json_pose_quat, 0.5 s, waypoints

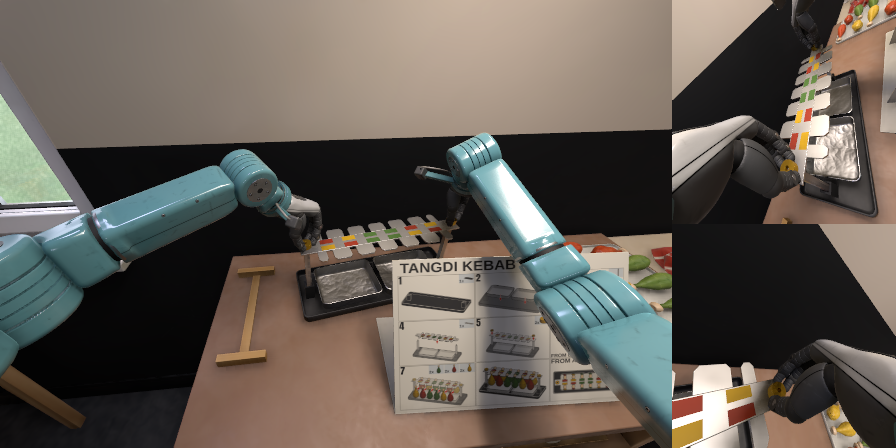R 663 -349 181, -1 0 -100, 76 -65 -1, 15, tips 15 32 123, 24 63 124, 7 62 124. L 606 11 181, -1 0 -100, -79 62 1, 14, tips 16 -33 124, 23 -61 125, 5 -63 125. Base. Head -6 36. Camera 153 -8 563, 80 -8 -59, -10 -99 0
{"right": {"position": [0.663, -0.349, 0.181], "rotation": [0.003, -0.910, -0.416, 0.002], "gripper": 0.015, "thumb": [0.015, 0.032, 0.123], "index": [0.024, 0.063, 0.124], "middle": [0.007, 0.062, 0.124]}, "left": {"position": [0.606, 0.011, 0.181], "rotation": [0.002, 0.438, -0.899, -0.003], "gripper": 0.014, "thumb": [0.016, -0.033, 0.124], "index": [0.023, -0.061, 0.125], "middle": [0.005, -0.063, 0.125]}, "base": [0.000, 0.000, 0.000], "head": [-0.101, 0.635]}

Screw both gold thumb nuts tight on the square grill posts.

{"right": {"position": [0.663, -0.348, 0.180], "rotation": [-0.001, -0.996, -0.092, 0.004], "gripper": 0.020, "thumb": [0.015, 0.029, 0.124], "index": [0.024, 0.066, 0.125], "middle": [0.007, 0.065, 0.125]}, "left": {"position": [0.608, 0.012, 0.181], "rotation": [0.002, 0.118, -0.993, 0.001], "gripper": 0.019, "thumb": [0.017, -0.030, 0.124], "index": [0.023, -0.064, 0.125], "middle": [0.005, -0.066, 0.125]}}
